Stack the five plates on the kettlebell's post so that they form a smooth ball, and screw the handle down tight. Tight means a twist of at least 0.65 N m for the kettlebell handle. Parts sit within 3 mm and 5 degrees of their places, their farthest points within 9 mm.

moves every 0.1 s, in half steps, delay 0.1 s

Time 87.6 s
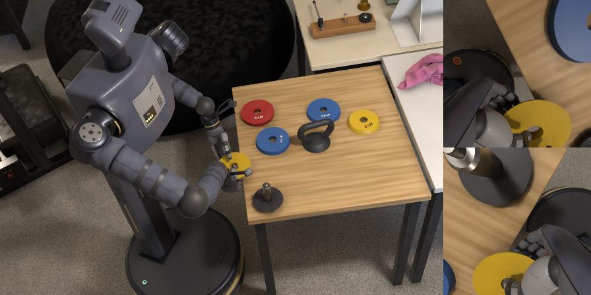C549 R456898559516544588502589455034t515522624i521571625m504571625r488572622l473574609e433806467 L450898578531545416505411455034t515478625i521429625m504429625r488428622l472426609e372819642

R504478490498504500500 L509478491500506500500m501502500
R506466485500508500500 L516466486500508500500r499500500
R512450478500512500500 L523450479500512500500
R515434470500516500500i499492498 L529436472500516500500i500508498
R518426462500518500500m500499499 L538426465500518500500m500502499r500501500
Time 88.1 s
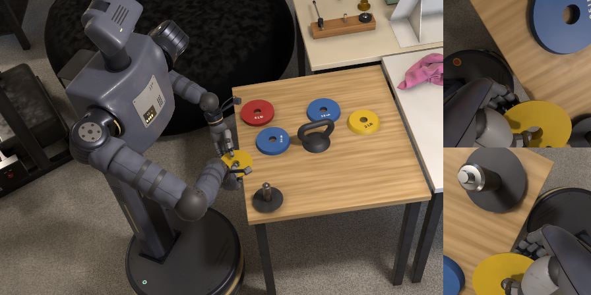C549 R458889555523545586499589454034t515522624i521570625m505571626r488573622l473574609e433802463 L454889575524545414502411454034t515478625i520429625m504428626r487427622l472426609e376820644

R523424457500522500500i499493498r500499499e486464449 L543422458500522500500i501508499
R528430452500526500500m499499499e481468451 L550430451500526500500
R531446444500528500500 L559446444500530500500
R534464440500530500500i500494499r500498500 L564464437500532500500
R536480439500532500500m500499500 L567478435500532500500i500507498r501501500e632544472
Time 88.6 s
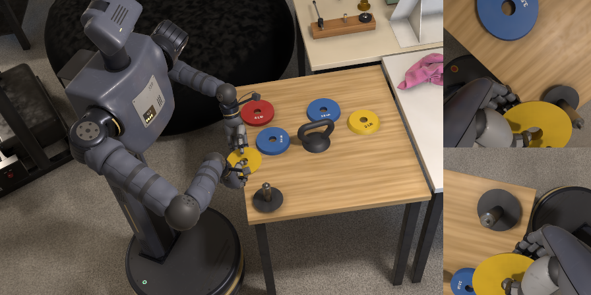C549 R466872541542545579488589455034t515522624i520570625m504571625r487573621l473574609e430793450 L466872562503545411491411455033t515478625i522430626m504429625r487428622l472426609e397830646

R536492441500532500500 L565490435498532500500i499506498
R533500444500530500500i500494499 L562498437498530500500
R530502450500526500500 L555502444500526500500
R523502459500522500500 L544500454500522500500
R517500470500516498500 L532500464500516500500
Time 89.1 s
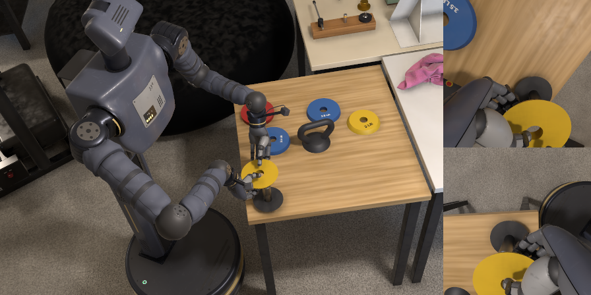C549 R476872526561546565476589460034t515522624i521571625m504571625r487572622l473574609e424792443 L482872546479544413480411459034t515478625i521429625m504429625r488428622l472426609e428839635

R511498483500510498500 L519498479500510500500i500507499m499502499
R505498491500506500500 L510496489500506498500
hold
Lr499501499
hold
Ri501494499 L498496500m501502500
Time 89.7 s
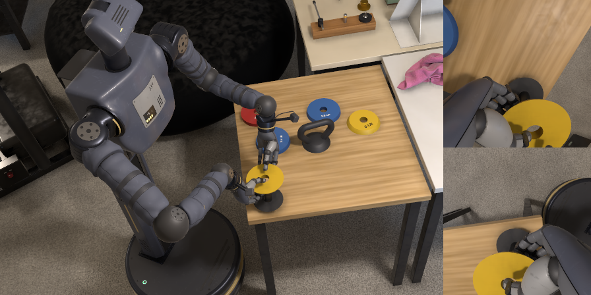C549 R479872522566545560473589462034t515522624i521571625m504571625r487572622l473574609e422793442 L486872541473545415477411461034t515478625i521428625m503429625r487428621l472426609e436840629

R498498500m501498500 L500500500r500501500
R498506500 L500508498
R498514500 L500514498
R498520500i499493498 L500520500i499508499
R498522500 L498522502
